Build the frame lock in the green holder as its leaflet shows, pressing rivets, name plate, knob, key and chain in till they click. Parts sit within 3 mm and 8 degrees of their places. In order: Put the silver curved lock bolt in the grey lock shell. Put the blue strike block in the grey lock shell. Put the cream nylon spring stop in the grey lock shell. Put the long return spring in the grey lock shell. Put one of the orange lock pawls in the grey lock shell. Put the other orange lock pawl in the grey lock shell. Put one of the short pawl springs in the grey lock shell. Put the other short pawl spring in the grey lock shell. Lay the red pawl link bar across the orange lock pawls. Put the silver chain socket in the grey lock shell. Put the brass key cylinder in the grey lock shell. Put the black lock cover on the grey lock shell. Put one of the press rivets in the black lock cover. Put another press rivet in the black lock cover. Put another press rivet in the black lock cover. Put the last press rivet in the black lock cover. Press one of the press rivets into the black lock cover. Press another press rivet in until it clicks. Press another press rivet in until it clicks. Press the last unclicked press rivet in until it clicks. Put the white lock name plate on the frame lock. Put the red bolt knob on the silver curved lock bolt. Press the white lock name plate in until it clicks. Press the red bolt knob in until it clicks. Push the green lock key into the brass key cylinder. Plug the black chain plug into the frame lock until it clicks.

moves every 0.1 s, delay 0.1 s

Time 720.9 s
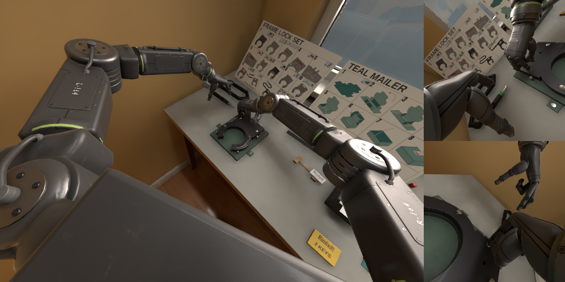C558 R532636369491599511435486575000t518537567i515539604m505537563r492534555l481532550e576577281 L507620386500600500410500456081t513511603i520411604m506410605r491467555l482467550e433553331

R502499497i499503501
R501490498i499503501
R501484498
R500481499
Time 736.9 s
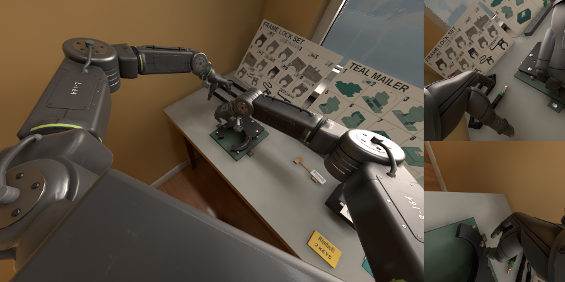C558 R515631357515597520411504545016t513518605i513557606m505537560r492534554l482533548e578573285 L511621387500600500410500456081t513511603i520411604m506410605r491467555l482467550e436553332

R501495499501505504500l500500501
R501497499l500500501
hold
R500499498500500501500
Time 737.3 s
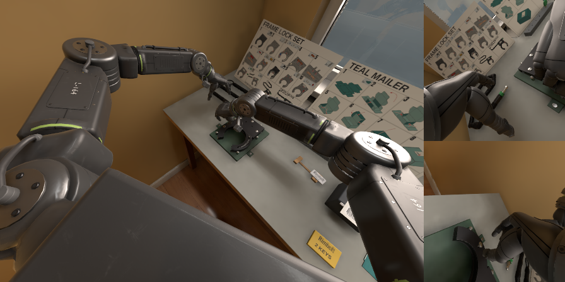C558 R515630357512597520413500550018t513518605i513560606m505537562r492534555l482533549e580574284 L510621388500600500410500456081t513511603i520411604m506410605r491467555l482467550e436553332

Rl501500501
hold
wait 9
Rt500499500i500502500
Rt500492501i500510501
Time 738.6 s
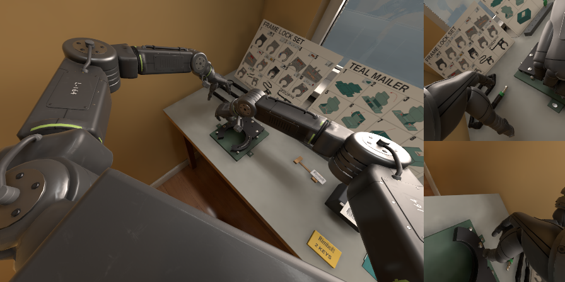C558 R515630357511597520413499550018t513518605i513561606m505537562r492534555l482533550e580574283 L510621387500600500410500456081t513511603i520411604m506410605r491467555l482467550e436553332

Rt500482501i500520500
Rt500475499i500524498
Rt500479497i500518497
hold
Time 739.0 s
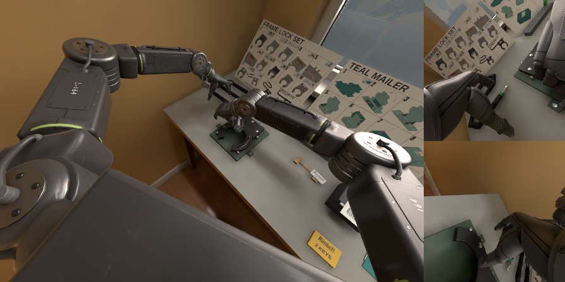C558 R515630357511597520413499550049t513498605i512583605m505537562r492534555l482533550e580574283 L510621387500600500410500456081t513511603i520411604m506410605r491467555l482467550e436553332

hold
Rt500498500
hold
Rt500507501i500494501
Rt500512498i500486494
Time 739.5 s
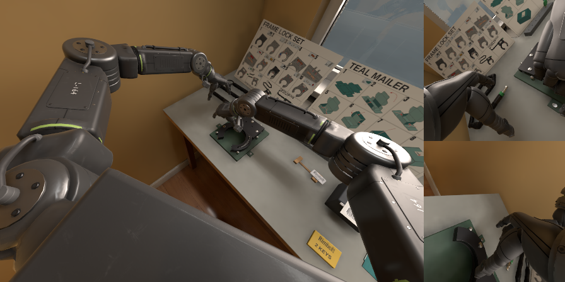C558 R515630357511597520413499550061t513489603i512588604m505537562r492534555l482533550e580574283 L510621387500600500410500456081t513511603i520411604m506410605r491467555l482467550e436553332

Rt500515492i500483488
Rt500513487i501487487
Rt500511489i501491493
Rt500511494i501490498
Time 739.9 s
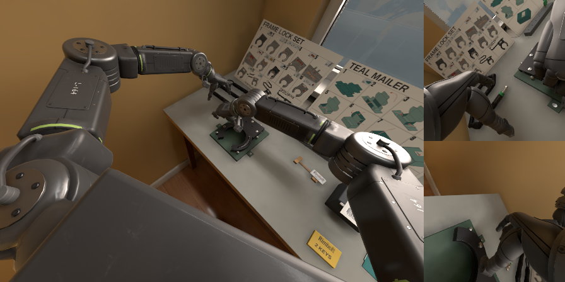C558 R515630357511597520413499550035t513506597i513570594m505537562r492534555l482533550e580574283 L510621387500600500410500456081t513511603i520411604m506410605r491467555l482467550e436553332

Rt501510498i501489500
Rt501511499i500495500
Rt501507500i500497500
Rt499499499i500498499l500500499
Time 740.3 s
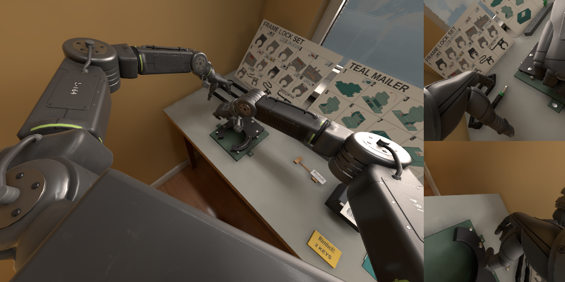C558 R515630357511597520413499550017t514518591i514559592m505537562r492534555l482533550e580574283 L510621387500600500410500456081t513511603i520411604m506410605r491467555l482467550e436553332

Rt499495500i500497500l500499500
Rt500500499i500498500
Rt501503500
Rt501504500
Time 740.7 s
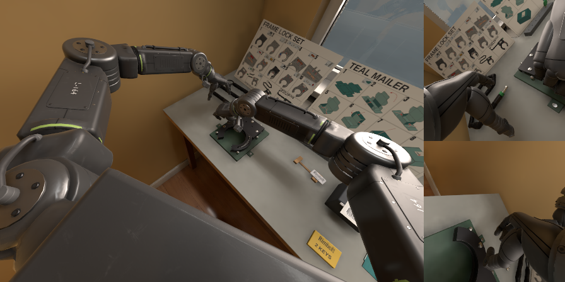C558 R515630357511597520413499550016t513518591i514556592m505537562r492534555l482532550e580574283 L510621387500600500410500456081t513511603i520411604m506410605r491467555l482467550e436553332

Rt500501500i500498499l500501500
Rt500503499i501496498m500500498r500500498l500501498
Rt500500499i500499500m500500501r500500501l500501500
Rt501501500i500502501m500500501r500500501
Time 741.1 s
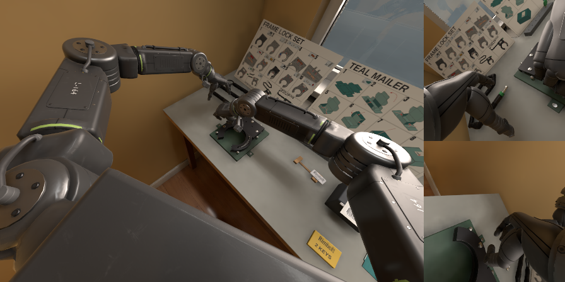C558 R515630357511597520413499550010t514522590i515554590m505537561r492534554l482533549e580574283 L510621387500600500410500456081t513511603i520411604m506410605r491467555l482467550e436553332

Rt500500501l500500501
hold
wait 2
R500500499500502500500
R501502499499503501500
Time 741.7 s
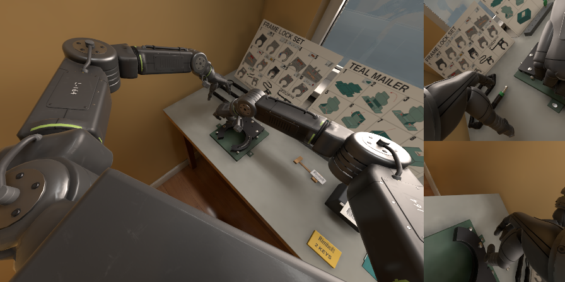C558 R515630357511597520413499550011t514522591i515557592m505537563r492534556l482533550e580574283 L510621387500600500410500456081t513511603i520411604m506410605r491467555l482467550e436553332

R501505500497506502500
R502508500495508503500
R502511500494510503500
R502512501494511504500
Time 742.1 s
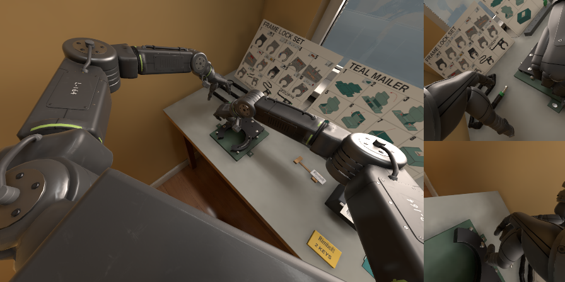C558 R516632357510598515417500556011t514522591i515557592m505537563r492534556l482533550e579575283 L510621388500600500410500456081t513511603i520411604m506410605r491467555l482467550e436553332

R502511501495510504500
R502508501496508503500
R502506499497506503500
R501504499498504502500
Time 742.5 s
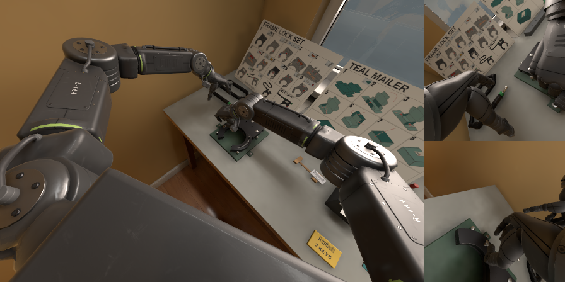C558 R516636358507599508424500565011t514522591i515557592m505537563r492534556l482533550e577577283 L511621387500600500410500456081t513511603i520411604m506410605r491467555l482467550e436553332

hold
hold
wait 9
R501501498
R501504498
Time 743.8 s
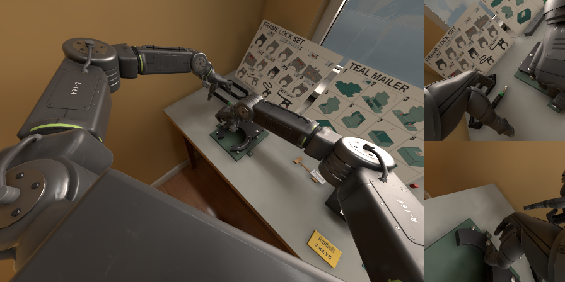C558 R516637358506600507425500567011t514522591i515557592m505537563r492534556l482533550e577578283 L510621387500600500410500456081t513511603i520411604m506410605r491467555l482467550e436553332

R501507498
R500508497
R500507497
R500505498
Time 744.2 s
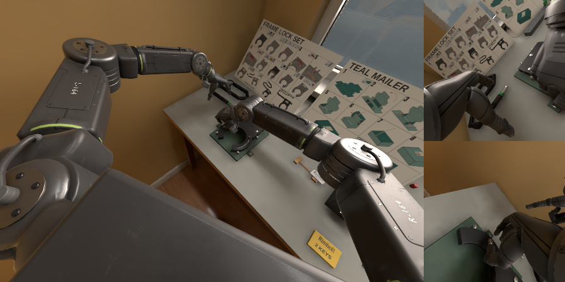C558 R516639358506600507425500567011t514522591i515557592m505537563r492534556l482533550e576579283 L510621388500600500410500456081t513511603i520411604m506410605r491467555l482467550e436553332

hold
hold
hold
R501499499
hold
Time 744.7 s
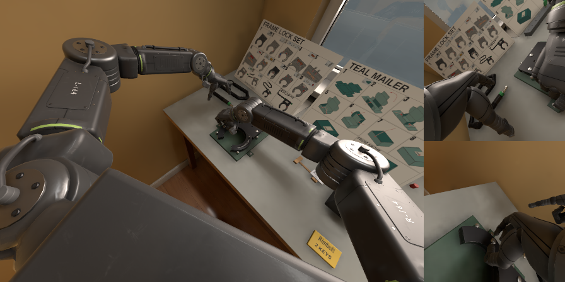C558 R516640358506600507425500567011t514522591i515557592m505537563r492534556l482533550e576580283 L510621387500600500410500456081t513511603i520411604m506410605r491467555l482467550e436553332

R500499500
hold
hold
hold
hold
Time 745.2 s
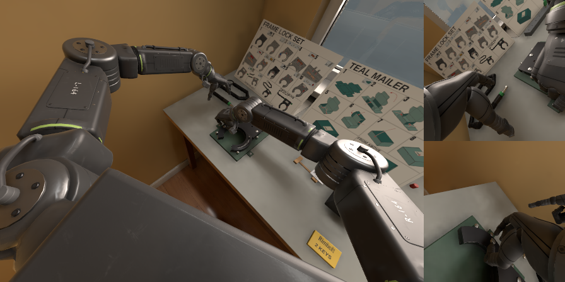C558 R516640358506600507425500567011t514522591i515557592m505537563r492534556l482533550e576580283 L510621387500600500410500456081t513511603i520411604m506410605r491467555l482467550e436553332

Rt500502500i500498500
Rt500505500i500495500
hold
Ri500495500
Ri501495500
Rt500501500i500499500
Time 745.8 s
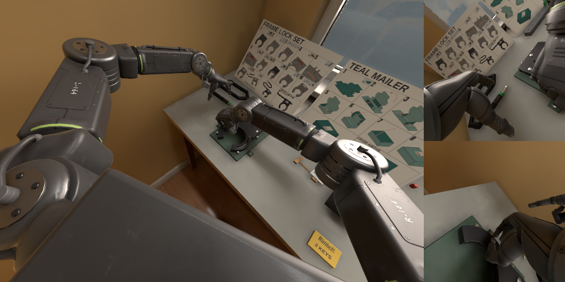C558 R516640358506600507425500567005t514527591i515552592m505537562r492534556l482533550e576580283 L510621387500600500410500456081t513511603i520411604m506410605r491467555l482467550e436553332

Rt500499498i500498498m500500499r500500499
Rt501502498i501496497m500500497r500500497l500500498
hold
Ri501496499m500500497l501500498
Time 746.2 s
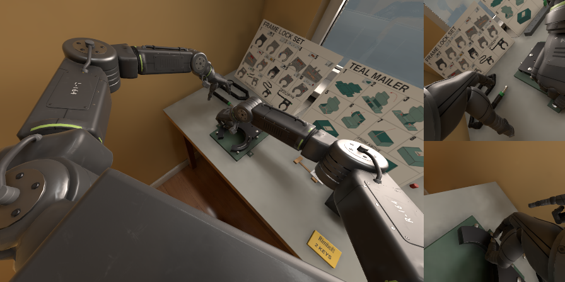C558 R516640358506600507426500567004t514526590i515550591m505537561r492534555l482533550e576580283 L511621388500600500410500456081t513511603i520411604m506410605r491467555l482467550e436553332

Rt500502499m500500497r500500498l501500498
Rt500503499i500497499r500500498
Ri500497499m500500497r500500498l500500498
Ri500496499r500500498l500500498
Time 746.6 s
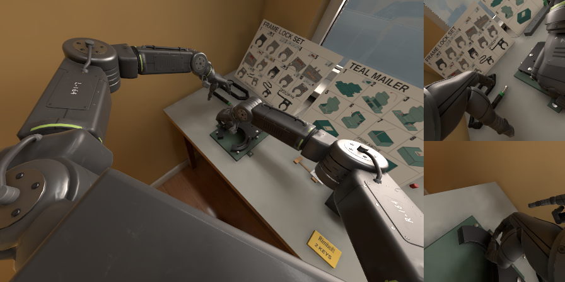C558 R516640358506600507425500567002t515528589i516548591m505537558r492534552l483533547e576580283 L511621387500600500410500456081t513511603i520411604m506410605r491467555l482467550e436553332

Rt500503499m500500498r500500498
Rm500501498l500501498
Rr499501499
Rt501504499i501496498
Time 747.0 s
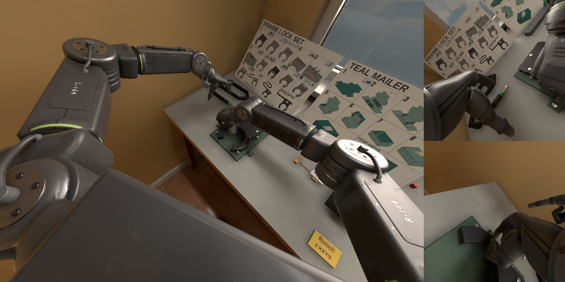C558 R516640358506600507425500567002t515528590i515547591m505537555r492534549l482534545e576580283 L511621388500600500410500456081t513511603i520411604m506410605r491467555l482467550e436553332

hold
hold
Rr500501499
hold
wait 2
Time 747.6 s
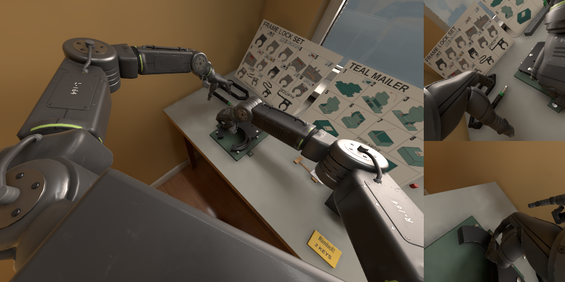C558 R516640358506600507425500567002t515528590i516547591m505538554r491535548l482534544e576580283 L511621388500600500410500456081t513511603i520411604m506410605r491467555l482467550e436553332

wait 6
R501499498
R501498498
hold
R501497499
hold
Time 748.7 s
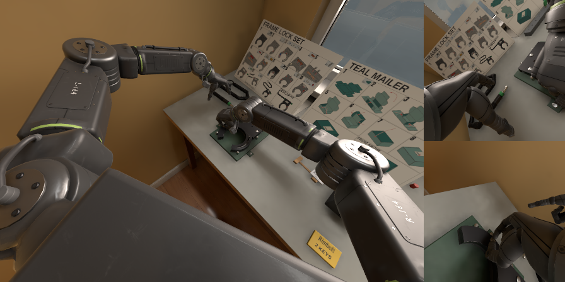C558 R516640358506600507425500567002t515528590i516548592m505538554r491535548l482534544e576580283 L511621388500600500410500456081t513511603i520411604m506410605r491467555l482467550e436553332

R501497498
R501497498
R502497497
Rt500503499i501495497
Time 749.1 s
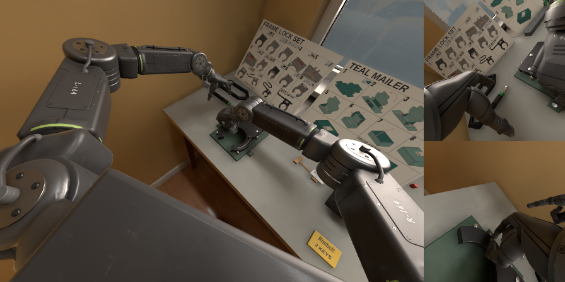C558 R516640358506600507426500567001t515529590i516547591m505538554r491535548l482534544e576579283 L511621387500600500410500456081t513511603i520411604m506410605r491467555l482467550e436553332

hold
hold
R501499497
hold
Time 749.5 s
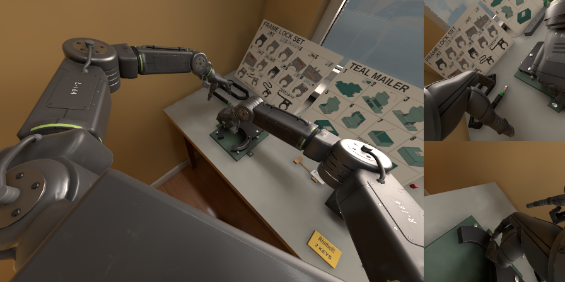C558 R517639358506600507425500567001t515528590i516547591m505538554r491535548l482534544e577579282 L511621387500600500410500456081t513511603i520411604m506410605r491467555l482467550e436553332

hold
R501499498
hold
hold
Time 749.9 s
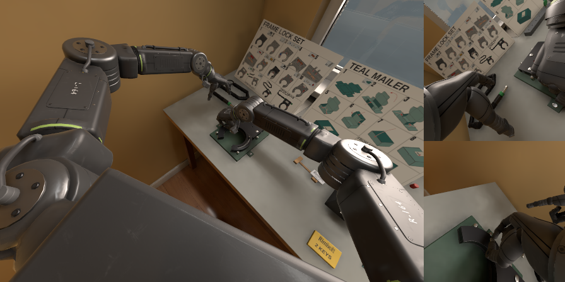C558 R517639358506600507425500567001t515528590i516547591m505538554r491535548l482534544e577579282 L511621387500600500410500456081t513511603i520411604m506410605r491467555l482467550e436553332

hold
hold
hold
hold
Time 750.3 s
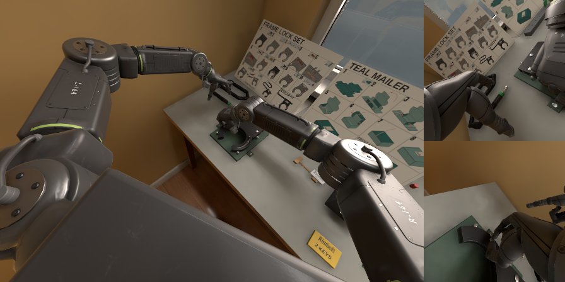C558 R517639358506600507425500567001t515528590i516547591m505538554r491535548l482534544e577579282 L511621387500600500410500456081t513511603i520411604m506410605r491467555l482467550e436553332

hold
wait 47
L500501498503500499500
L499504496507500499500
L498507495511499498500
